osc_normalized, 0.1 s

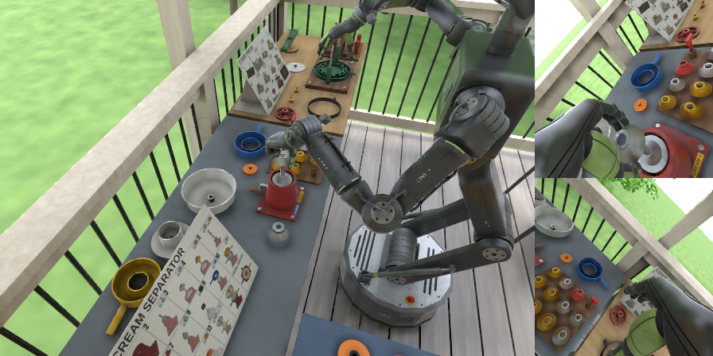R 478 -177 391, -1 0 -100, 96 26 -1, 96, tips 15 -12 123, 21 106 124, 4 106 125, -13 107 122, -28 104 102. L 525 246 217, 1 -1 -100, -90 43 -1, 55, tips 15 -11 124, 24 -81 125, 6 -81 125, -10 -40 65, -21 -39 58. Base. Camera 248 1006 964, 28 -64 -72, -92 -39 -1

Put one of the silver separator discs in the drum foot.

[0.000, 0.000, 0.000, 0.000, 0.000, 0.000, -1.00, 0.000, 0.000, 0.000, 0.000, 0.000, 0.000, 0.000, 0.000, 0.000, 0.000, 0.000, 0.000, 0.000, 0.000, 0.000, -0.002, 0.001, -0.016, 0.000, 0.000, 0.000, -0.09, 0.000, 0.000, 0.000, 0.000, 0.000, 0.000, 0.000, 0.000, 0.000, 0.000, 0.000, 0.000, 0.000, 0.000, 0.000, 0.000, 0.000, 0.000]
